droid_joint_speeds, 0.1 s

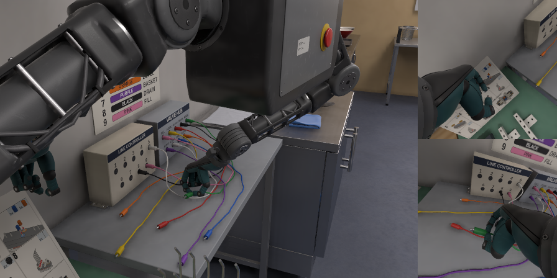R joints -17 50 -48 118 -19 -47 96, 285 -171 67, 1 30 -95, 97 -22 -5, 0, tips 17 38 106, 21 54 108, 7 45 63, -10 44 55. L joints -8 69 -23 142 33 -75 58, 334 258 266, -21 0 -98, -98 1 21, 8, tips 17 -30 107, 18 -64 108, 6 -44 74, -10 -40 66. Torso joints 629. Base. Camera -306 647 672, 50 -77 -39, -84 -55 0

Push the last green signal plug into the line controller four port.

[0.09, -0.24, 0.34, 0.07, 0.36, -0.73, 0.21, 1.00, 0.000, 0.000, 0.000, 0.000, -0.010, -0.005, 0.000, 0.000, 0.000, 0.000, 0.000, 0.000, 0.00, 0.00, 0.00, 0.00, 0.00, 0.00, 0.00, 0.91, 0.000, 0.000, 0.000, 0.000, 0.000, 0.000, 0.000, 0.000, 0.000, 0.000, 0.000, 0.000, 0.000, 0.000, 0.000, 0.00]
